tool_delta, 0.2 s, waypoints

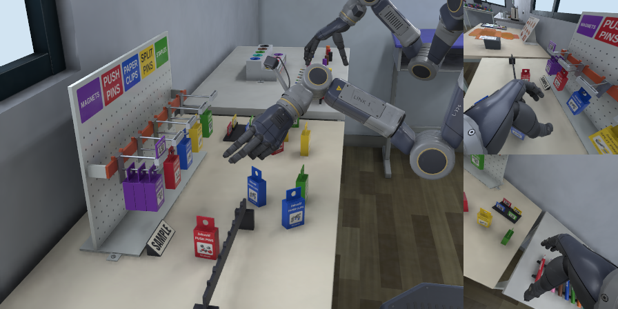R 286 406 1631, 0 100 0, -98 0 22, 96, tips 15 -12 123, 21 106 124, 4 106 125, -13 107 122, -28 104 102. L -6 460 1076, -71 68 17, 24 1 97, 59, tips 15 -10 125, 24 -84 126, 6 -84 125, -10 -40 66, -22 -40 59. Base. Camera 1388, -1 40 92, 100 3 0

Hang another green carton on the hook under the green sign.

R500500500500500500500t500500500 L466506460498503501500t500500500i500500500m500500500r500500500l501501501 B500500500
